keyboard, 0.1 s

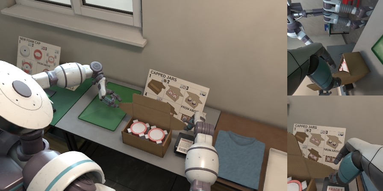R 224 1166 1011, -37 85 36, 54 -11 83, 18, tips 22 31 153, 23 85 155, 8 54 93. L -190 1171 1206, 81 55 -21, 22 6 97, 19, tips 21 -31 153, 22 -85 155, 9 -55 93. Base. Camera 1376, -2 68 73, 100 2 0

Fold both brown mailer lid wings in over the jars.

R> a3 f5 w2 L> d4 f4 s3
